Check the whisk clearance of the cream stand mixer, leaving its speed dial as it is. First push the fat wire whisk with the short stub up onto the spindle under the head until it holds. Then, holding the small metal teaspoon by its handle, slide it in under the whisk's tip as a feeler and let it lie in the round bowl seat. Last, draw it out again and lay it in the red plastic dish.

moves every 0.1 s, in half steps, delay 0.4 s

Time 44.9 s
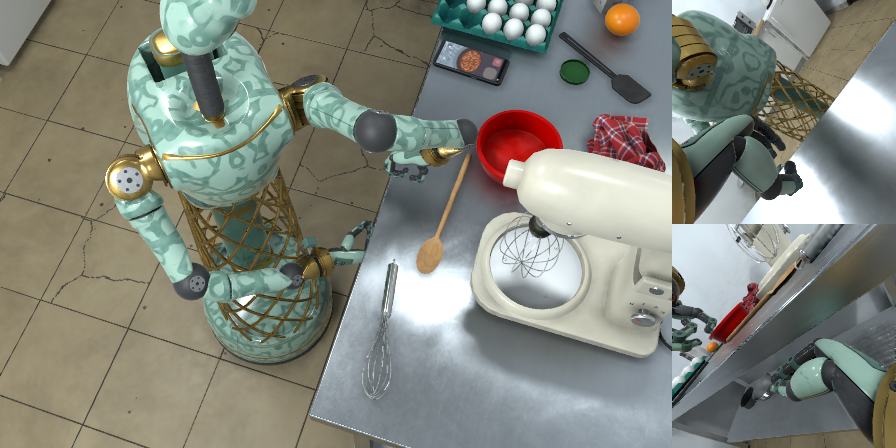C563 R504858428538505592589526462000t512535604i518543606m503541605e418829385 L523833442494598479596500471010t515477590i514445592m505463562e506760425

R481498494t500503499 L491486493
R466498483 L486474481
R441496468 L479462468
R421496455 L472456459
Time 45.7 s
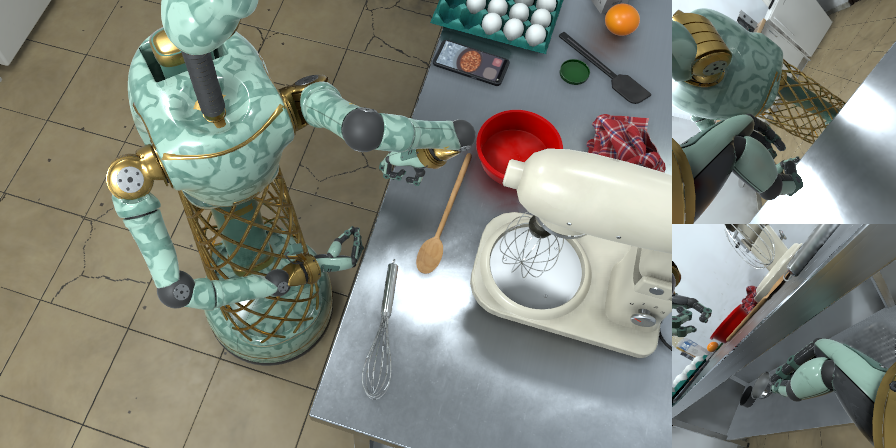C563 R492858421538505592589526462000t512535604i518542605m503541605e406828379 L519825435494598479596500471010t515477590i514445592m505463562e497756423

R421494429 L457494446498490500500e469478511
R421494429 L457496446498488500500e471480513
R419492430 L454496444498488500500e477484512
R419490430 L454494442498490500500e479484514
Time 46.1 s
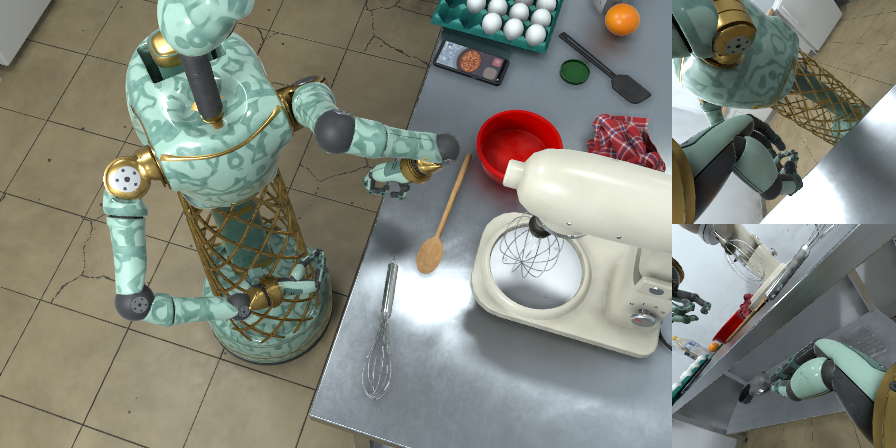C563 R474857407539505592589526461000t512535604i518542605m503541605e391821372 L510822423495598479597500477010t515477590i514445592m505463562e488753422

R421482433 L456494444498490500500e485486514
R424470439 L458494444498488500500e491490511
R427456449 L458494444498488500500e495492511
R429442457 L459496446498488502500e499494508
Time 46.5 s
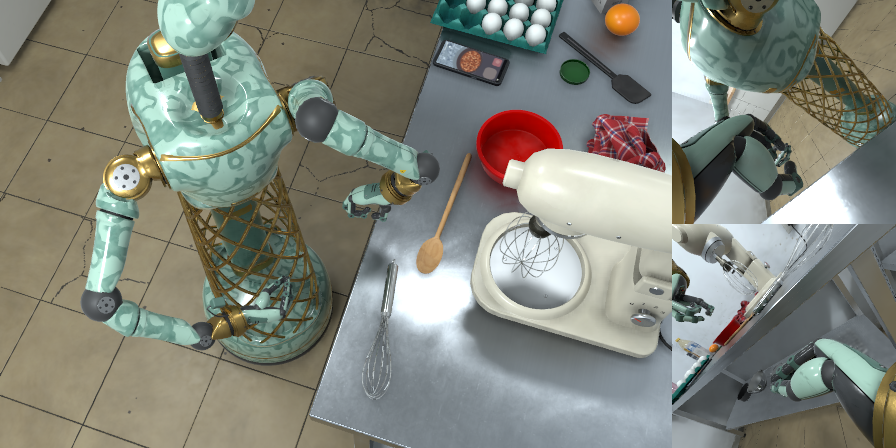C563 R456855391538505592589526462000t512535604i518542605m503541605e379813370 L500821410497598479599499485010t515477590i514445592m505463562e481748425

R430434461 L465496455496490502500e505496506
R430430461 L477496468496494500500e506496503
R430430461 L488498483498496500500e506500499
R430430461
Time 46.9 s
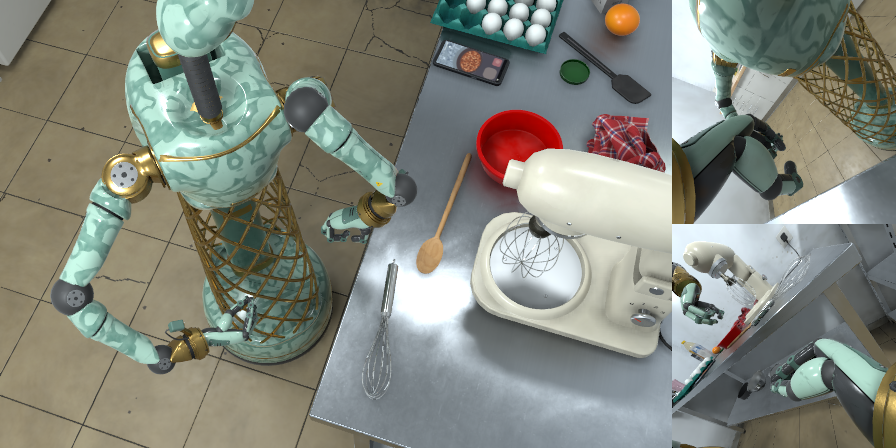C563 R440846379538505592589526461000t512535604i518542605m503541605e368804371 L491820398499598479600499494010t515477590i514445592m505463562e478746427

R432432462
R436436464
R451452473
R468468485
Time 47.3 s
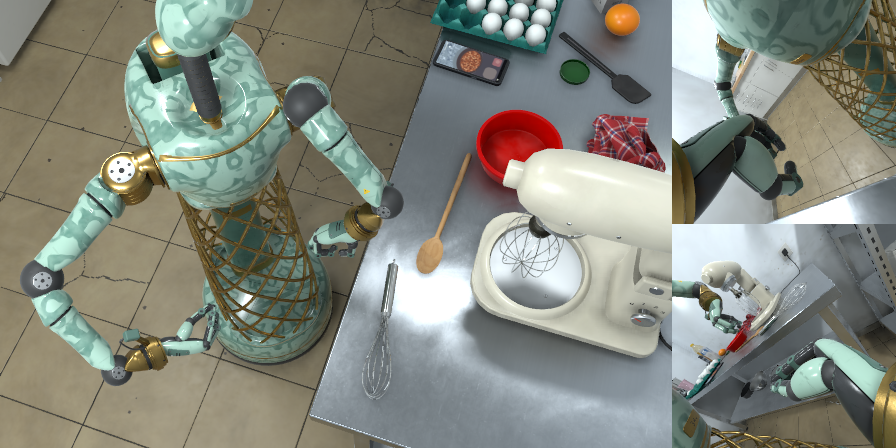C563 R424831370538506592589526461000t512535604i518542605m503541605e359796376 L487819393500598479600500497010t515477590i514445592m505463562e479745428

R485482495
hold
hold
hold
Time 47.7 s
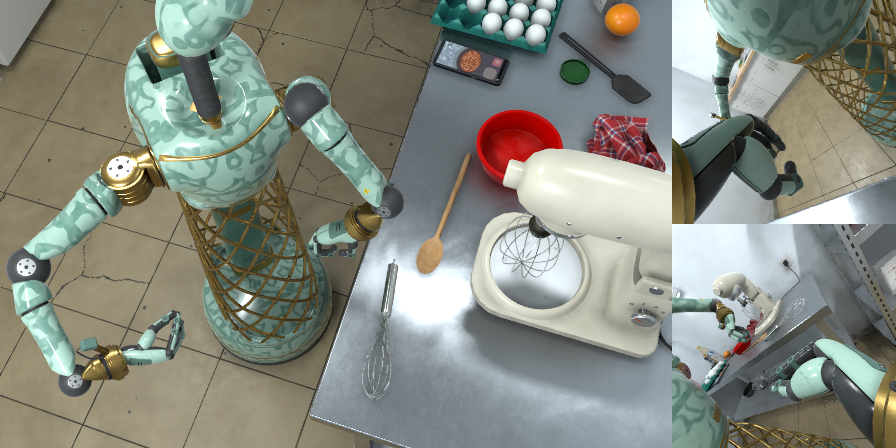C563 R413820363538505592589526462000t512535604i518542605m503541605e355793378 L487819393500598478600500497010t515477590i514445592m505463562e479745428

hold
hold
R502500504 L502500504
R505500506 L505500506
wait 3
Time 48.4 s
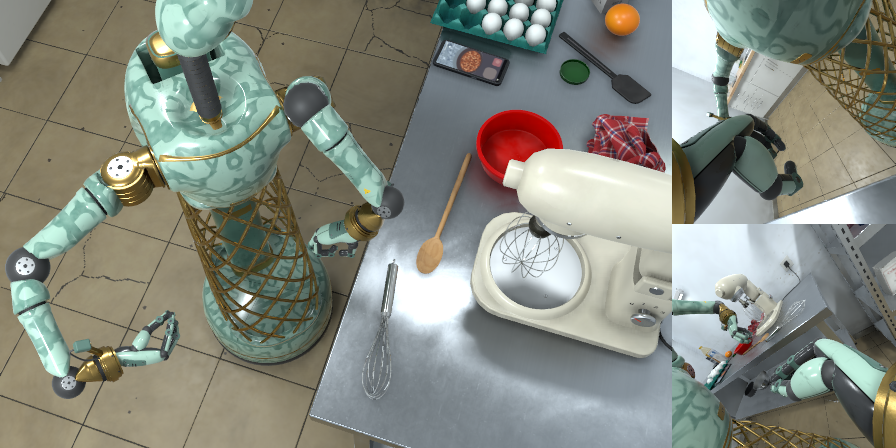C563 R412820363538505592589526462000t512535604i518542605m503541605e355793378 L488819393500598478600500497010t515477590i514445592m505463562e479745428

hold
L496504498498502502500
L487512491497502506500
L474524482495504511500
L461534474494504517500
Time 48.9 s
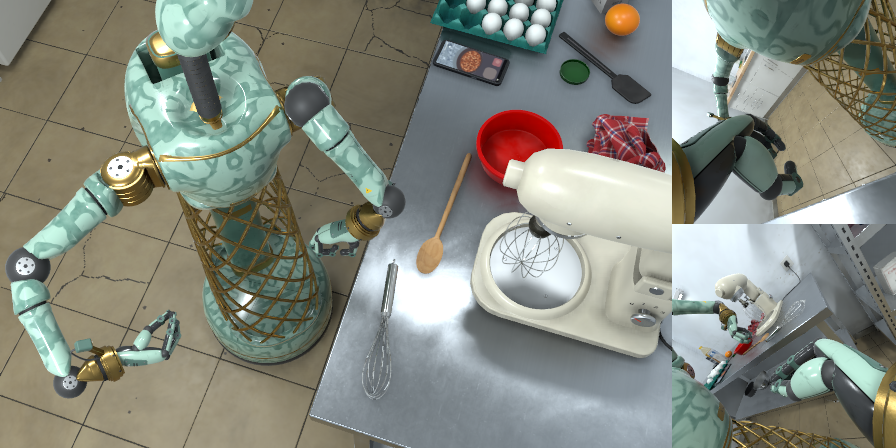C563 R413820363538505592589526462000t512535604i518542605m503541605e355793378 L488819393500598478600500497010t515477590i514445592m505463562e479745428

L446542465492504523500
L434548460491504527500
L420552460489500533500
L410554459488494539500
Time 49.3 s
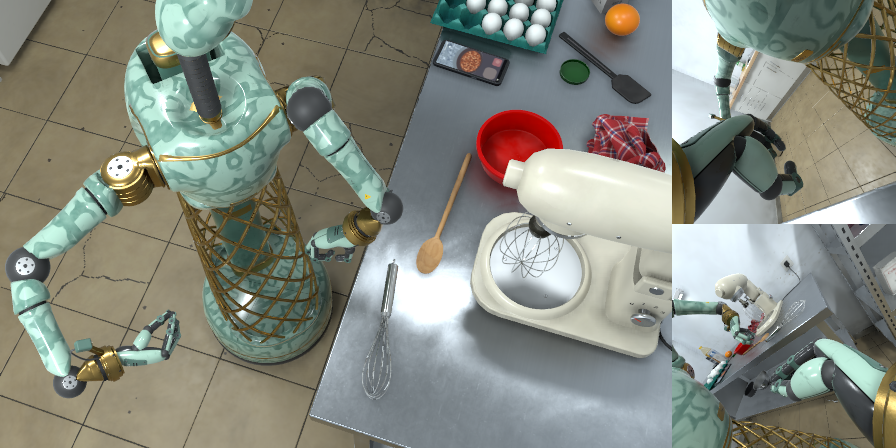C563 R413820363538505592589526462000t512535604i518542605m503541605e355793378 L483823390493597476600506494010t515477590i514445592m505463562e481748425

L402552459488488543500
L396546460493480547500
L394542462497472549500e521590466
L400538464501466548500e520596474
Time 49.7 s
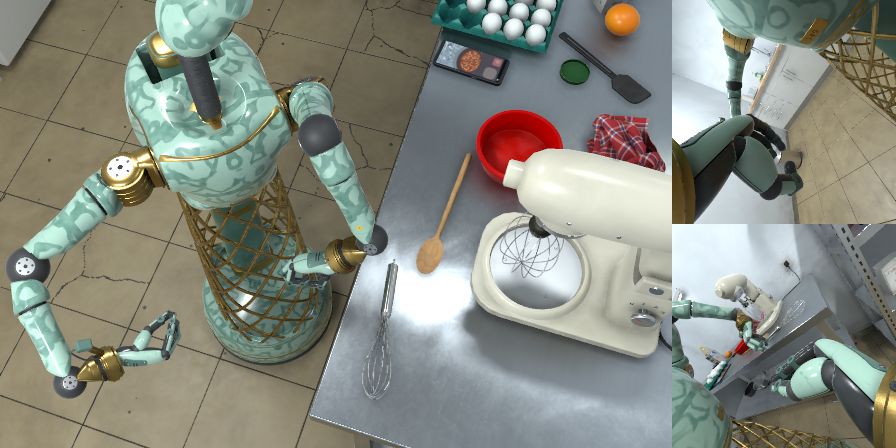C563 R413820363538505592589526462000t512535604i518542605m503541605e355793378 L467834380472591470596527492010t515477590i514445592m505463562e486759416

L410534465507458548500e512602481
L424534465517452547500e509604489
L439536468524448544500e504602500
L453542472532446539500e499602508
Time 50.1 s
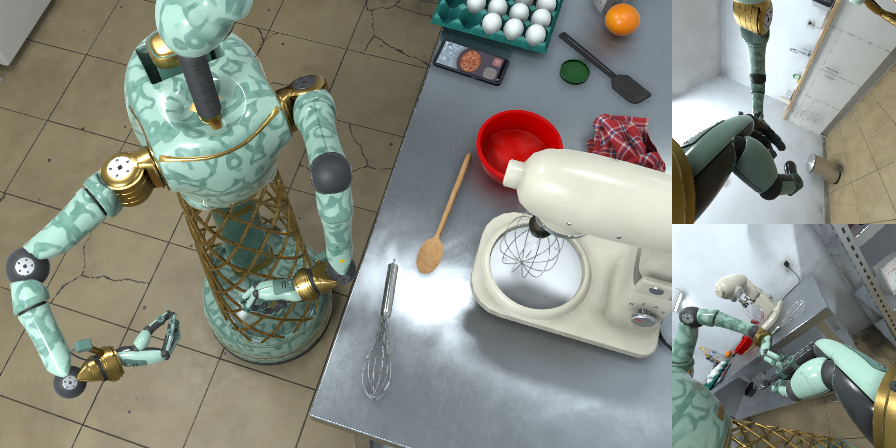C563 R413820363538505592589526462000t512535604i518542605m503541605e355793378 L443844370448576460581559506010t515477590i514445592m505463562e490778409

L468550479540448536500e493598515
L479558488544450534500e488588521
L486564497547454530500e487582527
L493568507549458525500e487574531
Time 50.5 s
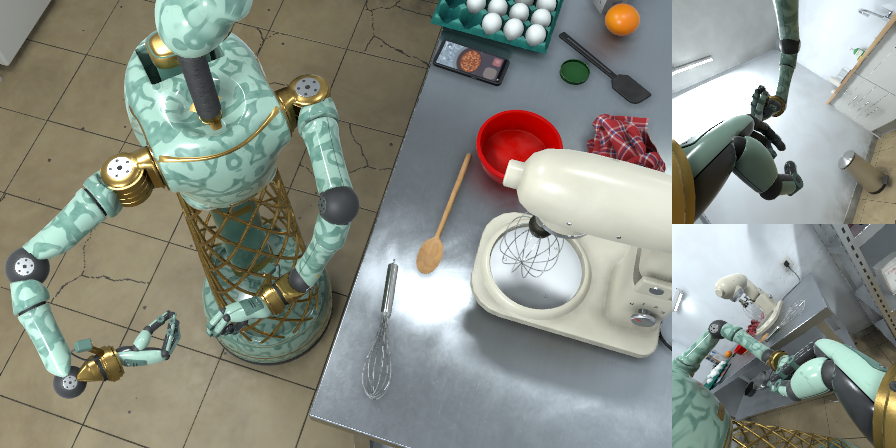C563 R413820363538505592589526462000t512535604i518542605m503541605e355792378 L427851362441563450549577540010t515477590i514445592m505463562e491800408

L496568517549464523500e485564532
L496564522544470522500e485554532
L496556524538476518500e485544530
L498546524534480515500e486534523
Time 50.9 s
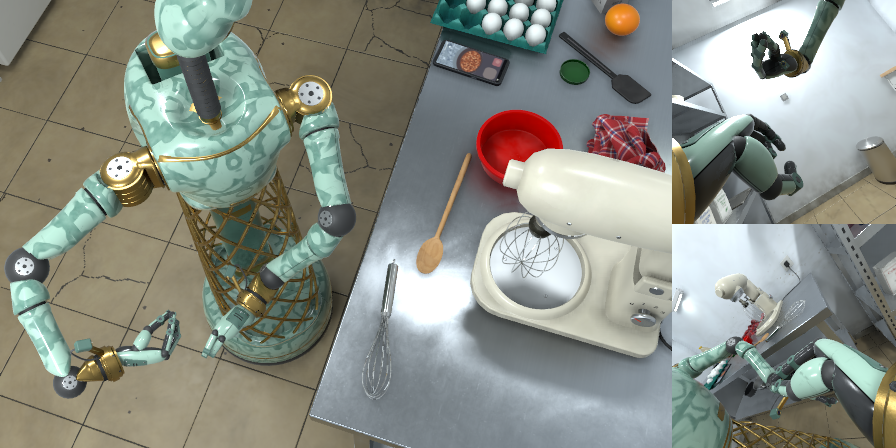C563 R413820363538505592589526462000t512535604i518542605m503541605e355793378 L422865359444567451510564576010t515477590i514445592m505463562e489818414

L498536520527486511500e490524519
L498526516517490508500e491518513
L499514510509494505500e493508507
L501504506e496502500
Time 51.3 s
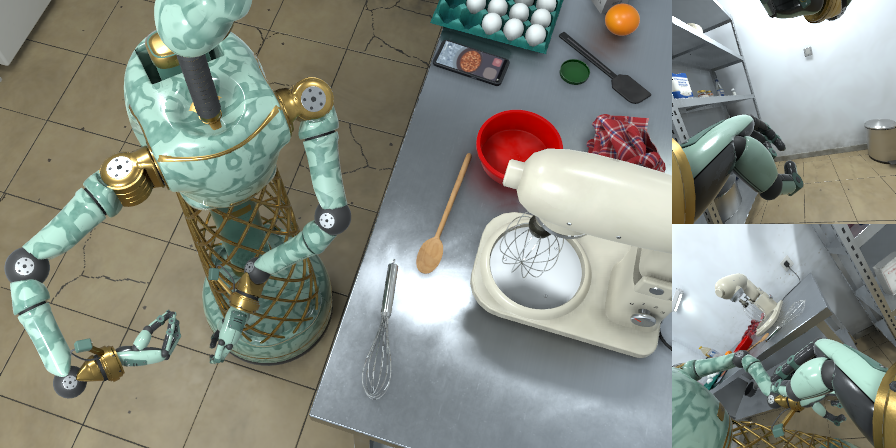C563 R413820363538505592589526462000t512535604i518542605m503541605e355793378 L421878364443572462484536592010t515477590i514445592m505463562e486828420

Le498498498
hold
hold
hold
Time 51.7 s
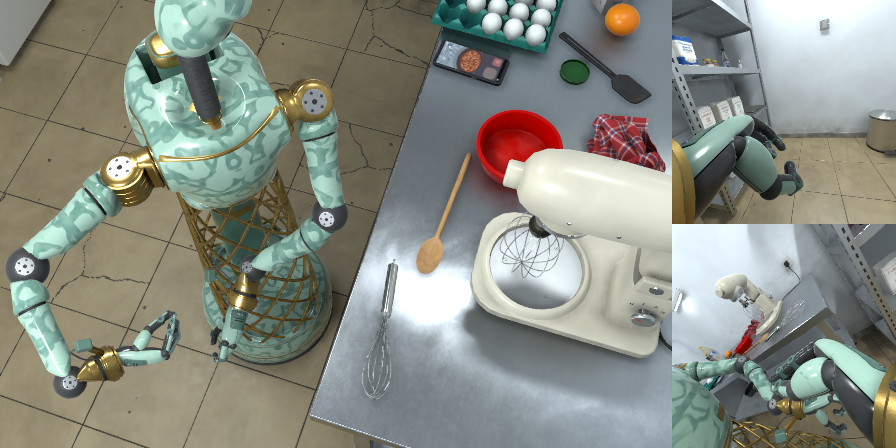C563 R413820363538505592589526462000t512535604i518542605m503541605e355793378 L421883366441573467476524594010t515477590i514445592m505463562e485831422

R500502504 L500502502
R500508504e506508495 L500508502e496510500
R502516504e506518495 L500516504e498518498
R502522504e506526495 L502522502e500524498
R502528504e506530495 L502528502e498528498
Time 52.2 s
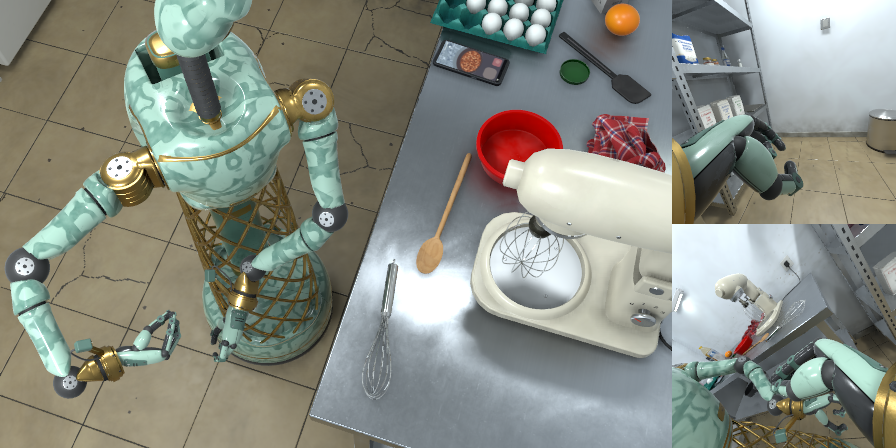C563 R413820363538505592589526462000t512535604i518542605m503541605e355793378 L421884366441573466476524594010t515477590i514445592m505463562e485831422

R500534504e504536496 L500534502e498534498
R500540504e504542496 L500538502e498540498
R500544504e506546495 L500544502e496544500
R500548504e507548493 L500550502e492546503
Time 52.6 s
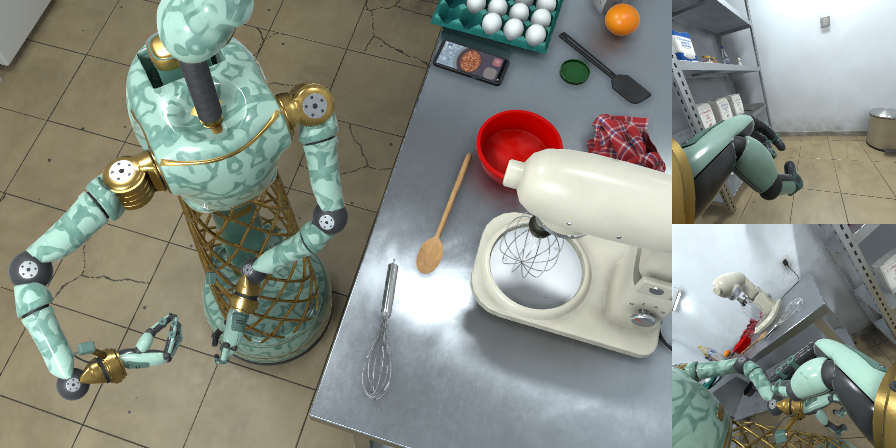C563 R413825363538505592589526462000t512535604i518542605m503541605e356798378 L421889366441573467476524594010t515477590i514445592m505463562e485836423

R500552504e507548493 L500552504e490546503
R502546504e508544495 L502546504e494542501
R502538504e506540495 L502540502e498538498
R500536504e504540498 L500538502e498538498
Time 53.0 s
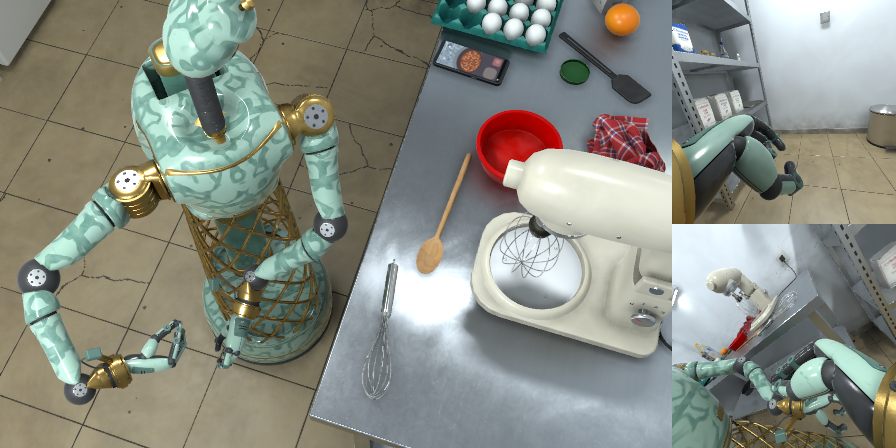C563 R413835363538505592589526462000t512535604i518542605m503541605e356807378 L421899366441573466476524594010t515477590i514445592m505463562e485846423

R500540504e504542498 L500538504e498540498
R500542504e506544495 L500540504e498540498
R500542504e506544495 L500542502e496542498
R500538504e504544498 L500540502e498542498
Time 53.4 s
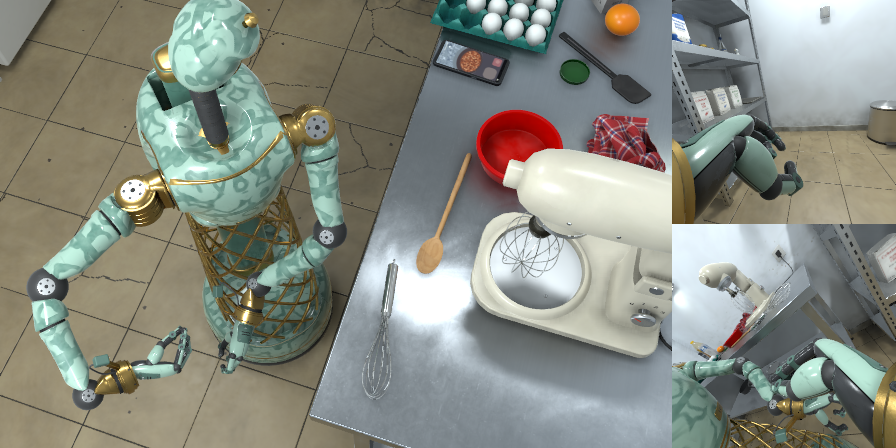C563 R413845363538505592589526462000t512535604i518542605m503541605e356816378 L421908366441573466476524594010t515477590i514445592m505463562e484855423

R502538502e504544498 L500540502e498542498
R502542502e506544495 L502542502e498542500
R500542504e506544495 L502542502e498542500
R500542504e504544498 L500542502e496542500
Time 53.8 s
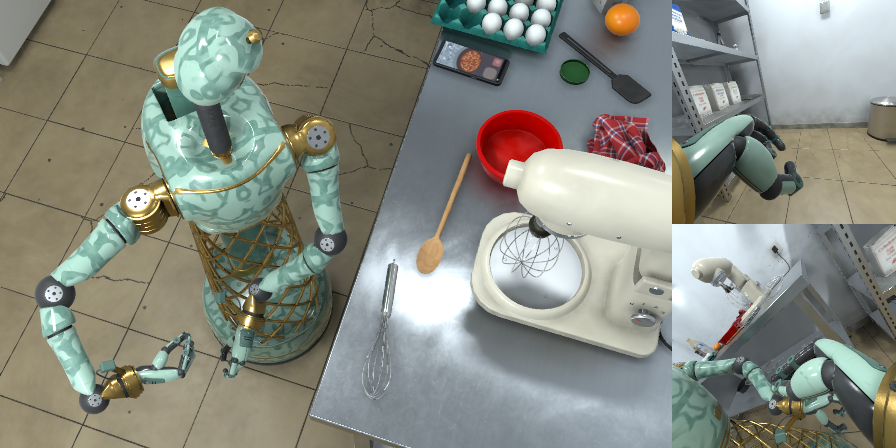C563 R413854363538505592589526462000t512535604i518542605m503541605e356826378 L421918366441573466476524594010t515477590i514445592m505463562e484864423

R500540504e504542498 L500540502e496540498
R500540504e504542496 L500538502e498538498
R500538504e504542496 L500538502e498540498
R500540504e506542495 L500542502e498542500
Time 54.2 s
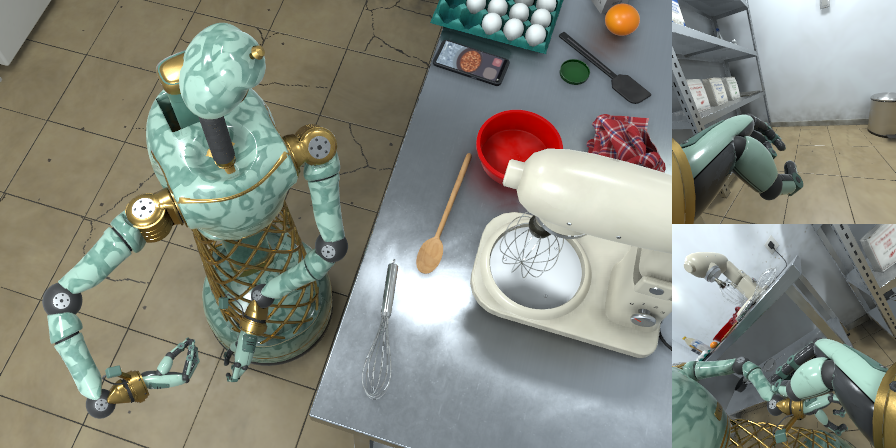C563 R413864363538505592589526462000t512535604i518542605m503541605e356835378 L421927366441573466476524594010t515477590i514445592m505463562e484874423

R500540504e504544496 L502542502e498542498
R502542502e506546495 L500542502e498542498
R502542502e504546496 L500540502e498542498
R500542504e504544498 L500542502e498542500
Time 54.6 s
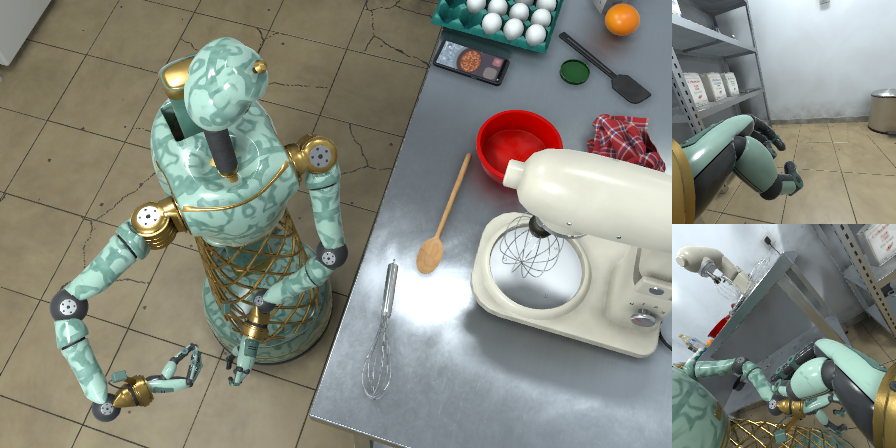C563 R413873363538505592589526462000t512535604i518542605m503541605e356844378 L421936366441573466476524594010t515477590i514445592m505463562e484883423

R500542504e504544498 L502544502e496542500
R500540504e504542496 L500540502e498540500
R500540504e506542495 L500540502e498540500
R500538502e504542498 L502538502e500540498
